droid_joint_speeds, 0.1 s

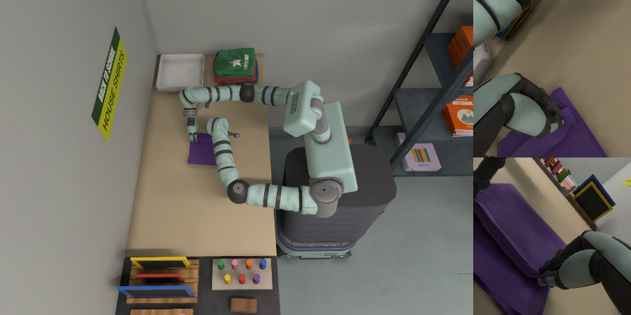R joints 78 44 -25 68 132 -107 -25, 645 -154 823, 0 17 -99, 0 99 17, 0, tips 13 32 106, 18 43 106, 5 43 106. L joints 107 19 -65 76 114 -84 12, 513 -150 824, 0 17 -99, 0 99 17, 0, tips 12 -35 103, 16 -47 105, 4 -47 105. Torso joints 92. Base. Camera 439 732 2129, 1 -52 -86, -100 1 -1

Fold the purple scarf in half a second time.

[0.02, 0.04, -0.05, 0.01, 0.02, -0.06, 0.06, 1.00, 0.000, 0.000, 0.000, 0.000, 0.000, 0.000, 0.000, 0.000, 0.000, -0.13, 0.07, 0.07, 0.10, -0.09, 0.13, -0.08, 1.00, 0.000, 0.000, 0.000, 0.000, 0.000, 0.000, 0.000, 0.000, 0.000, 0.000, 0.000, 0.000, 0.00]
